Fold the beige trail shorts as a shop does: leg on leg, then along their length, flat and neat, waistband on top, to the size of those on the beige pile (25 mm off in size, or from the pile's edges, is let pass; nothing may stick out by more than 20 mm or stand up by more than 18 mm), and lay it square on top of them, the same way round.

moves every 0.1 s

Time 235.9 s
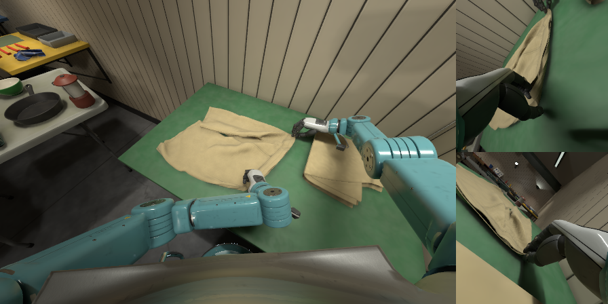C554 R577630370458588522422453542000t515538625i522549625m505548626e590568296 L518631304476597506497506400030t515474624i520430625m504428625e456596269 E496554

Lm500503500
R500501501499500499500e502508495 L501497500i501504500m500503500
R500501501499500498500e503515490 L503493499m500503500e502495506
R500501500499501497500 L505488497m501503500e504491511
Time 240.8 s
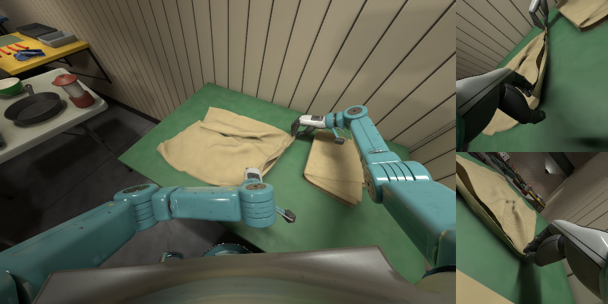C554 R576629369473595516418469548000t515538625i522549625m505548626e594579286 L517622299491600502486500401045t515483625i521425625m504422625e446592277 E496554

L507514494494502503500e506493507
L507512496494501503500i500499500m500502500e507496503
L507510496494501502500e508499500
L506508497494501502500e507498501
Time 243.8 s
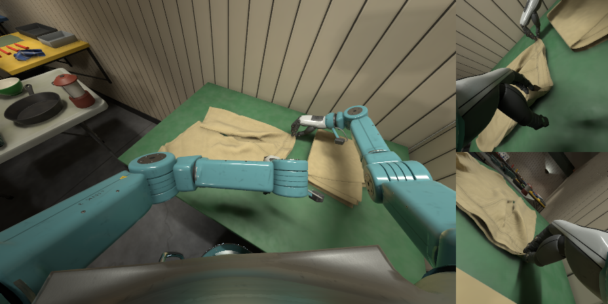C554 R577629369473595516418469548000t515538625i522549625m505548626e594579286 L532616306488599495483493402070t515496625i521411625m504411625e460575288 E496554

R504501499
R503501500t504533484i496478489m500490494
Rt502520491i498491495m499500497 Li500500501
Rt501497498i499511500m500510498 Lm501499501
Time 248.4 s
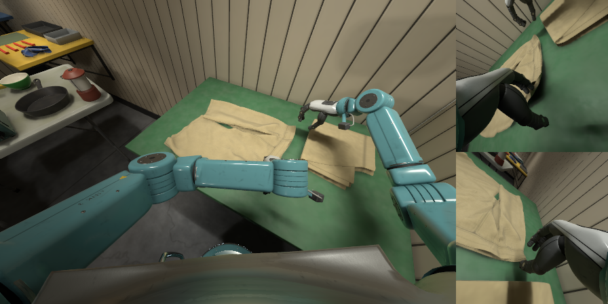C554 R582610368490598514444483581035t515521624i521572626m504572625e605581274 L532616306488599495483493402070t515496625i521411625m504411625e460575288 E496554

L500506499i500500501
L499513497
L499516496
L499515497
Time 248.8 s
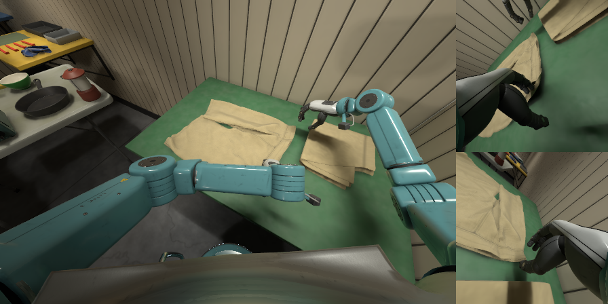C554 R582610368490598514444483581035t515521624i521572626m504572625e605581274 L531621305488599495482493402070t515496625i521411626m504411625e459577287 E496554

L499515497i499500500m501500501
L499515497
L498515496
L499514496
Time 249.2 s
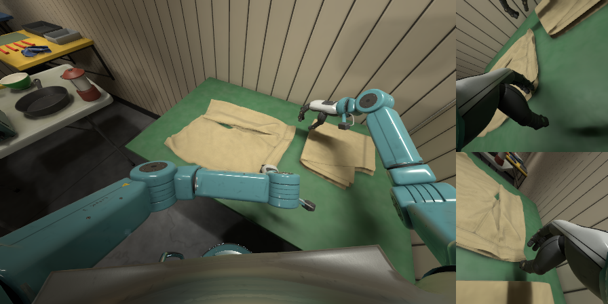C554 R582610368490598514444483581035t515521624i521572626m504572625e605581274 L531627304488599495483493402070t515496625i521411626m504411626e459580285 E496554

L500508498
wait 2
Lm500500499
Lt500502500i499498500m500505498
Lt500507500i497492500m500523490
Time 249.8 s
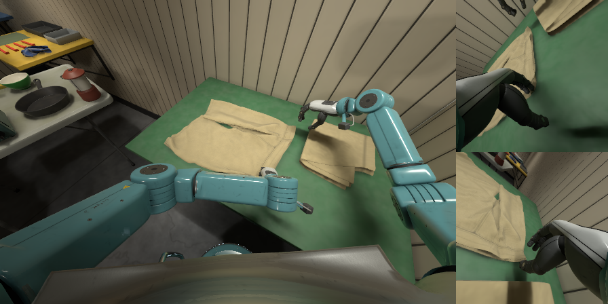C554 R582610368490598514444483581035t515521624i521572626m504572625e605581274 L531629303488599495482493402070t515496625i521410626m504412625e458581285 E496554

Lt500512499i495488499m501538473
Lt500514499i495489499m502539460
Lt501510498i498491498m500524461
Li498494498m500509479
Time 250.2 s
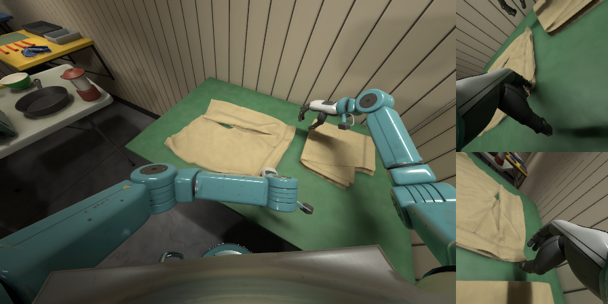C554 R582610368490598514444483581035t515521624i521572626m504572625e605581274 L531629303488599495482493402070t515511623i517397625m505454587e458581285 E496554

Li499497499m501503492
Lm501500495
Lt502501500
hold
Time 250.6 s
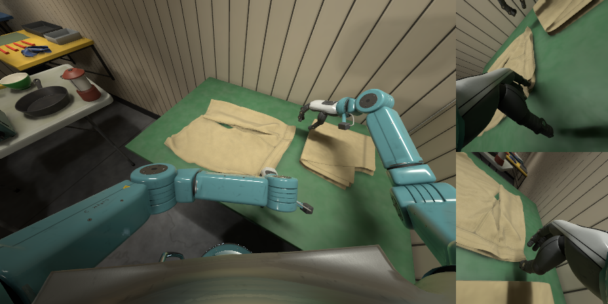C554 R582610368490598514444483581035t515521624i521572626m504572625e605581274 L531629303488599495482493402072t516512623i516394624m506456576e458581285 E496554

hold
L505500497
L511500495t499500500
L514499495t498500500
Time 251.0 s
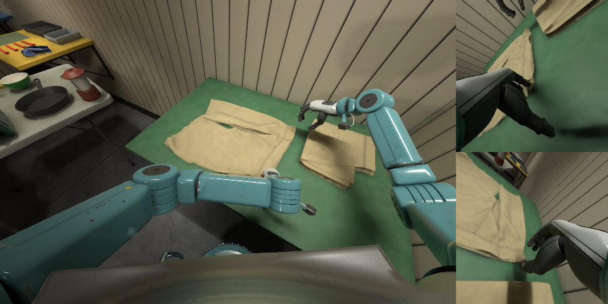C554 R582610368490598514444483581035t515521624i521572626m504572625e605581274 L533629302488599495482493402073t517512623i516394624m507456575e461581284 E496554

L513499496
L510498497
L508497498
L506496500500501499500
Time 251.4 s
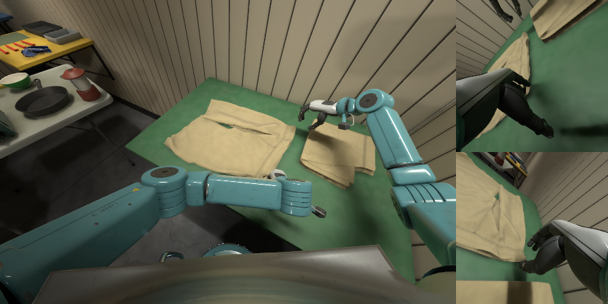C554 R582610368490598514444483581035t515521624i521572626m504572625e605581274 L538628301488599495483493402072t515512623i516394624m507456575e465580282 E496554

L505494502500502499500e502494504
L505491504500502499500
L505489505500502498500
L506486506499502498500
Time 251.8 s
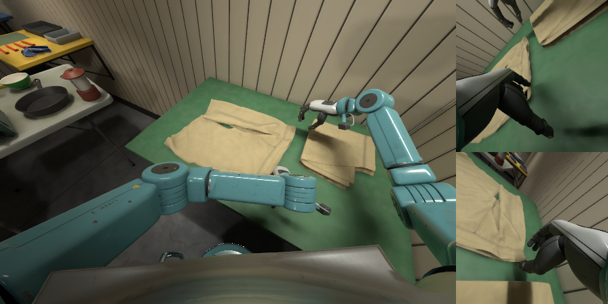C554 R582610368490598514444483581035t515521624i521572626m504572625e605581274 L540625302490599495480493402072t515512623i516394624m507456575e466578284 E496554

L505483507499502498500
L506480508500503499500
L506478510500503499500
L506477511500502499500e502482510
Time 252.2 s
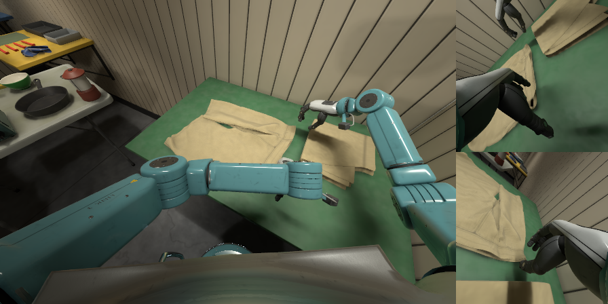C554 R582610368490598514444483581035t515521624i521572626m504572625e605581274 L542617305492600495476493403072t515512623i516394624m507456575e467574286 E496554

L505478510500502498500e501478513
L503486506e500485509
L501495502
hold
